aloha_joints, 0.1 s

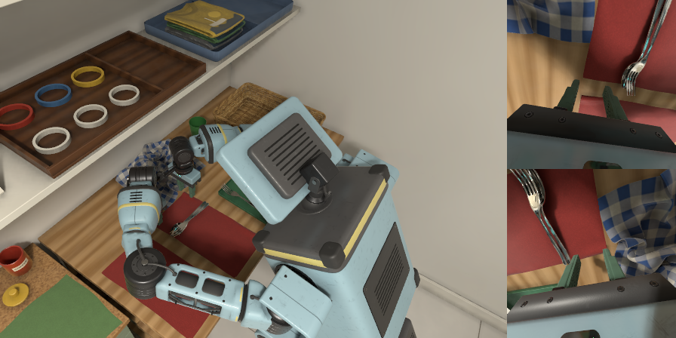R joints 129 1 -93 58 96 -91 -32, 602 16 856, -1 0 -100, 100 -1 -1, 42. L joints 131 28 -96 77 97 -89 -42, 614 173 856, 0 -1 -100, -100 -1 0, 44. Torso joints 299. Base. Camera 11 573 1867, 33 -58 -74, -83 -56 7
[2.279, 0.491, -1.668, 1.337, 1.686, -1.552, -0.726, 0.40, 2.244, 0.012, -1.615, 1.013, 1.674, -1.584, -0.564, 0.38, 0.299, 0.000, 0.000, 0.000]

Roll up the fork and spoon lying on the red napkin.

[2.271, 0.476, -1.671, 1.334, 1.674, -1.546, -0.723, 0.40, 2.235, 0.014, -1.618, 0.989, 1.665, -1.579, -0.590, 0.38, 0.299, 0.000, 0.000, 0.000]
